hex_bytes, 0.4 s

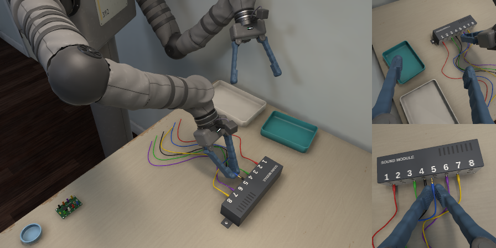R 130 673 515, 42 83 -37, -66 1 -75, 4. L 211 507 748, 18 73 -66, -98 5 -21, 124. Camera 718, 0 69 73, 100 0 0

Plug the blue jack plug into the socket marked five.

78B8228BB800800800FFF800801800800800800000
